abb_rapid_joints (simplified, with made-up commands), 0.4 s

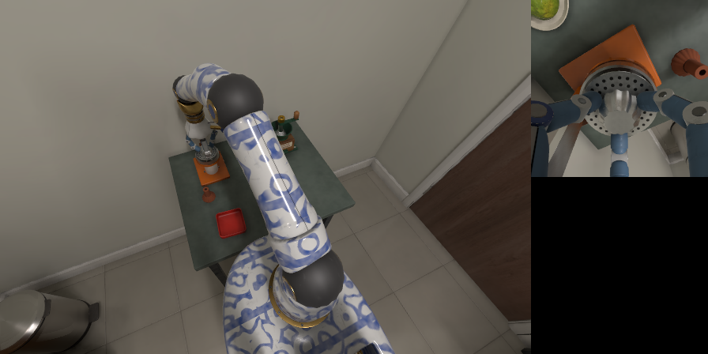R joints -6 47 5 74 -4 59 -107, 622 85 142, 0 0 -100, -48 88 0, 39, tips 0 -28 146, 24 14 145, -24 13 145. Torso joints 527. Base. Head -24 55. Camera 7 121 781, 52 -24 -82, -41 -91 0
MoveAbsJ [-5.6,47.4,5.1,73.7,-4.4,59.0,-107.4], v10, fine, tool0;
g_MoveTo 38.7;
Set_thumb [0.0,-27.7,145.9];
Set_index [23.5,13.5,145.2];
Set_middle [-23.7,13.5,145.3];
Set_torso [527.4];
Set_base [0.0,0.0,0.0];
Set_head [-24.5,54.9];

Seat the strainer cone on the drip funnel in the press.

MoveAbsJ [-5.6,49.1,5.1,73.7,-4.6,57.3,-107.3], v50, fine, tool0;
g_MoveTo 24.1;
Set_thumb [0.0,-19.9,143.0];
Set_index [13.1,7.6,141.3];
Set_middle [-14.3,8.4,141.6];
Set_head [-24.3,54.8];
